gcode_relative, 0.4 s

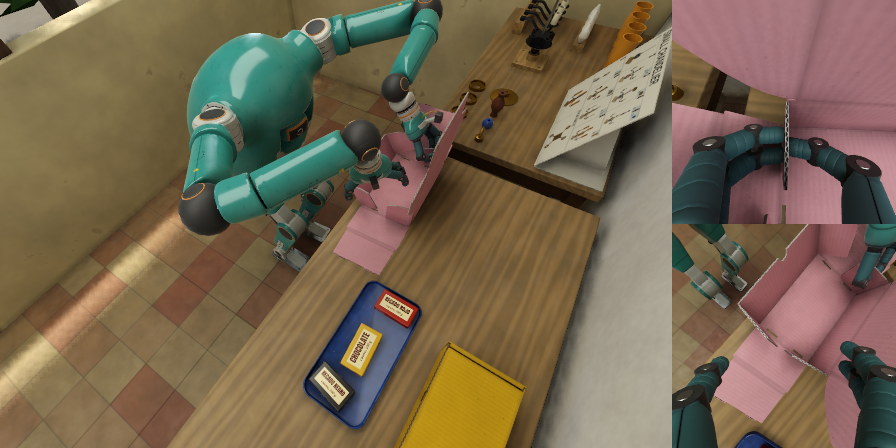R 497 -139 144, -1 34 -94, 72 66 23, 122, tips 0 -70 145, 12 69 146, -12 69 146. L 562 113 50, 62 1 -79, 1 -100 0, 0, tips 0 9 128, 12 -6 130, -12 -5 130. Base. Camera 715 -604 785, -32 43 -84, 85 52 -6

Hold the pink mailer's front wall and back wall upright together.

T1 G91 G1 X4.5 Y-29.2 Z-21.1 A12.5 B14.3 C-17.1 S121.9
